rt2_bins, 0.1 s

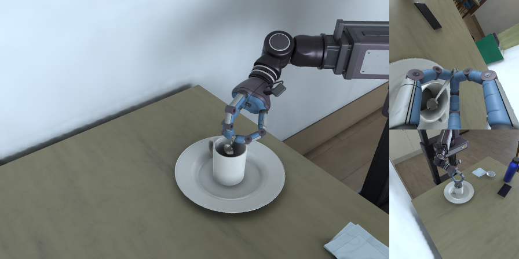R 597 -223 164, 83 31 -46, 47 -83 29, 4, tips 0 -14 134, 7 4 133, -6 4 133. Camera 1044 254 702, -47 -63 -62, -80 60 -1

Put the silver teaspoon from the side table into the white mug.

0 128 128 120 128 128 128 255 128 128 128 128 128 128 128 128 128
